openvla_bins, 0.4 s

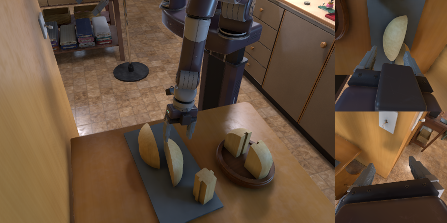R -367 -477 1174, -63 77 -6, -77 -61 21, 94. L 35 86 908, -12 84 54, -94 7 -32, 76. Base. Camera 816, 1 -76 -65

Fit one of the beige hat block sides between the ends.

128 128 128 128 128 128 255 124 130 125 140 142 125 207 128 128 128
